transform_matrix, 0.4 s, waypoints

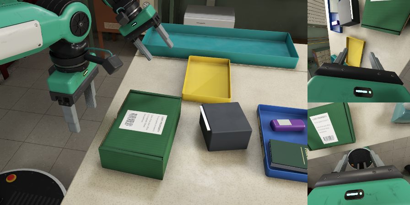R 546 -90 195, 1 -1 -100, -7 -100 1, 70. L 653 239 183, 61 -5 -79, -79 5 -61, 70. Camera 778 -504 586, -15 77 -63, 98 18 0
right matrix: 0.998 -0.066 0.005 0.546 -0.066 -0.998 -0.009 -0.090 0.006 0.008 -1.000 0.195; gripper: 0.070
left matrix: -0.071 -0.787 0.613 0.653 -0.997 0.051 -0.049 0.239 0.007 -0.615 -0.789 0.183; gripper: 0.070

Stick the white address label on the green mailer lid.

right matrix: 0.998 -0.066 -0.005 0.543 -0.066 -0.998 -0.009 -0.099 -0.005 0.010 -1.000 0.199
left matrix: -0.071 -0.786 0.614 0.654 -0.997 0.051 -0.049 0.239 0.007 -0.616 -0.788 0.182
